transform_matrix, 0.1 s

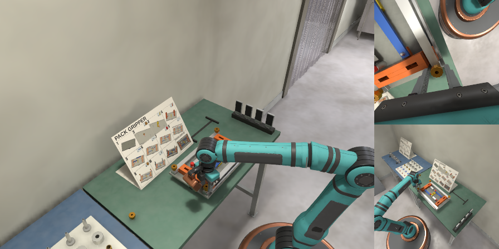R 445 176 106, 0 0 -100, -98 21 0, 38. Base. Camera -21 850 1130, 50 -59 -63, -77 -63 -2
matrix: -0.213 -0.977 -0.002 0.445 -0.977 0.214 -0.002 0.176 0.003 0.002 -1.000 0.106; gripper: 0.038
base: 0.000 0.000 0.000

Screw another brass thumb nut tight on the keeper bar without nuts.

matrix: 0.401 -0.916 0.000 0.445 -0.916 -0.401 -0.003 0.177 0.003 0.002 -1.000 0.106
